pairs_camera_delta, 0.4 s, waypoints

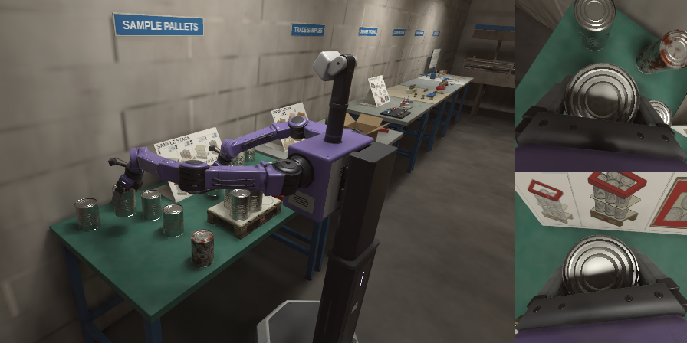R -225 37 1658, -48 70 53, 40 -36 84, 90. L -545 100 1336, -51 72 47, 26 -39 88, 90. Base. Camera 847, 6 -90 -42

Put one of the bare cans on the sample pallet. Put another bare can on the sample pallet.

R: position x=+62 y=-53 z=+52 rotation rx=+0.6 ry=-9.4 rz=-4.1 grip=-10 | L: position x=+84 y=-76 z=+9 rotation rx=-0.5 ry=+14.5 rz=+6.9 grip=-10 | base forward=+0 left=+0 turn_left=-0.1
